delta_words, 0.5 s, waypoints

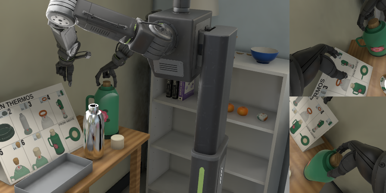R -153 573 1687, 2 100 -2, -97 2 26, 68, tips 13 -1 104, 20 79 105, 5 79 105, -8 34 55, -18 32 50. L -300 514 1538, 0 100 -1, 37 0 -93, 58, tips 13 -4 105, 20 -74 106, 5 -74 105, -8 -34 56, -17 -33 50. Base. Camera 828, 1 35 94, 100 -4 0

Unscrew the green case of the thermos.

R left 1 up 1 tipaway 1 cw 60 close 4t500503500i500498500m500498500r500500500l500500500 L left 1 near 1 tipaway 0 open 1t500500500i500500500m500499501r500501500l500500500 B500500500
